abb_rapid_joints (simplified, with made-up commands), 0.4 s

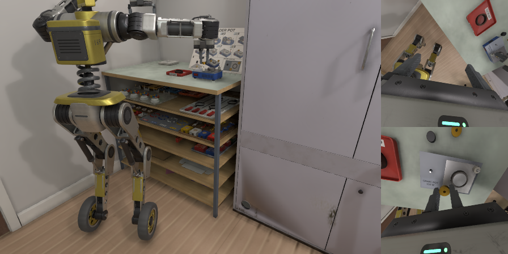R joints 63 82 -58 98 -93 96 -162, 388 -459 948, -1 0 -100, -5 -100 0, 24. L joints 125 -13 -83 68 -58 101 -83, 321 -142 1166, 0 0 -100, 20 -98 0, 110. Torso joints 393. Base. Camera -974 -631 1156, 90 17 -41, 18 -98 -3
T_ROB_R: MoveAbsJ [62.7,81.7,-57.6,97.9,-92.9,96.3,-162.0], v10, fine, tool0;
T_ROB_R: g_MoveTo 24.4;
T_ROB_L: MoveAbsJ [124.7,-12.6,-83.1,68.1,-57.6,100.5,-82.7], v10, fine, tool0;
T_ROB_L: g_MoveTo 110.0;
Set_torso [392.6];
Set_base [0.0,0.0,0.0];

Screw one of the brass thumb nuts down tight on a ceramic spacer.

T_ROB_R: MoveAbsJ [62.1,83.5,-57.6,100.0,-92.1,95.5,-161.4], v30, fine, tool0;
T_ROB_R: g_MoveTo 0.0;
Set_base [0.1,0.1,0.0];
